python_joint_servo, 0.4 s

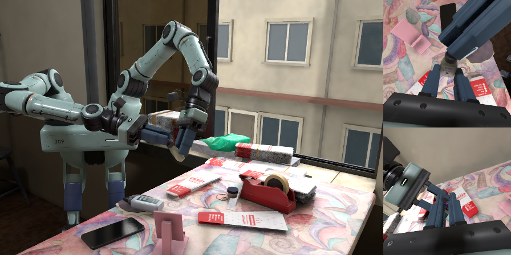R joints 9 82 63 82 33 -5 78, 525 263 223, 40 90 -19, 84 -44 -31, 13. L joints 25 32 6 82 11 45 72, 521 311 181, 36 -36 -86, -92 -29 -26, 30. Torso joints 338. Camera 1455 184 485, -96 16 -24, 16 99 2
right.servo_j([0.161, 1.435, 1.097, 1.423, 0.578, -0.089, 1.353])
right.gripper.move(0.013)
left.servo_j([0.431, 0.566, 0.108, 1.423, 0.200, 0.779, 1.249])
left.gripper.move(0.030)
torso.move(0.338)

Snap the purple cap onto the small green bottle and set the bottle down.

right.servo_j([0.161, 1.434, 1.096, 1.423, 0.579, -0.087, 1.353])
right.gripper.move(0.028)
left.servo_j([0.452, 0.562, 0.143, 1.426, 0.172, 0.777, 1.273])
left.gripper.move(0.024)
